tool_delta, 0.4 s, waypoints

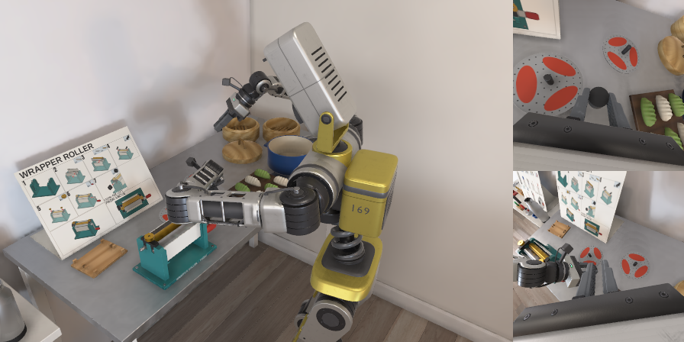R -136 635 1370, -70 70 -13, -18 0 98, 13. L -194 858 1306, -23 75 62, 81 -20 55, 32. Base. Camera 1794, 0 51 86, 100 1 0

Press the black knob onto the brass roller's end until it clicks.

R500500500 L536398441493491451468
